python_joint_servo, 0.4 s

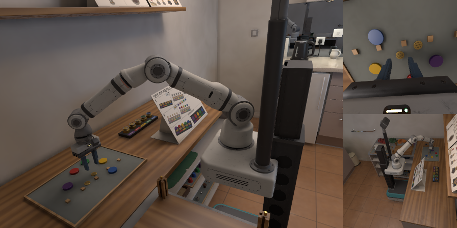R joints -37 52 71 0 58 43, 591 406 63, 0 0 -100, 10 99 0, 39. Torso joints 484. Base. Camera -135 900 625, 47 -79 -40, -87 -48 -8
arm.servo_j([-0.652, 0.899, 1.240, 0.002, 1.006, 0.755])
arm.gripper.move(0.039)
torso.move(0.484)
base.move(0.000, 0.000, 0.000)

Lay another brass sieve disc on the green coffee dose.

arm.servo_j([-0.651, 0.952, 1.241, 0.002, 0.952, 0.753])
